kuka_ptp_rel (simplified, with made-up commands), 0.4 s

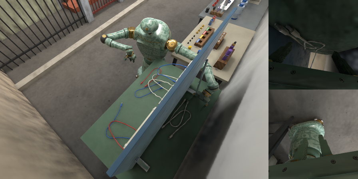R joints 120 41 -105 144 122 -92 129, 341 -141 734, -17 0 -98, -1 -100 0, 30. L joints 80 85 -52 58 151 -69 137, 613 647 846, 77 -30 -57, 37 93 1, 110. Torso joints 95. Base. Camera 1210 487 1859, -41 -31 -86, -52 85 -6

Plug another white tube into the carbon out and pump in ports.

L: PTP_REL {A1 -2.99, A2 1.11, A3 -1.39, A4 5.42, A5 -2.14, A6 11.49, A7 -0.34}
L: GRIP(100.5)
